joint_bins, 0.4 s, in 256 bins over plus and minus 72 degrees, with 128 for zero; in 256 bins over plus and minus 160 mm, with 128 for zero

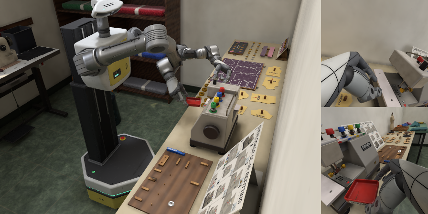R joints 115 17 -108 108 -106 93 24, 539 -3 121, 63 14 -76, 23 -97 0, 39, tips 12 13 134, 16 90 135, 7 47 71, -11 40 63. L joints 36 52 -27 115 66 -47 71, 675 145 182, -1 -85 -53, -100 1 0, 7, tips 16 -34 134, 17 -67 135, 7 -47 80, -11 -43 71. Torso joints 608. Base. Camera 950 -1158 894, -37 75 -55, 91 42 -4

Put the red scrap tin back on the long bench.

128 132 123 140 106 114 119 60 128 128 128 128 128 128 128 128 128 128 128 128 128 128 128 128 128 128 128 19 128 128 128 128 128 128 128 128 128 128 128 128 128 128 128 128
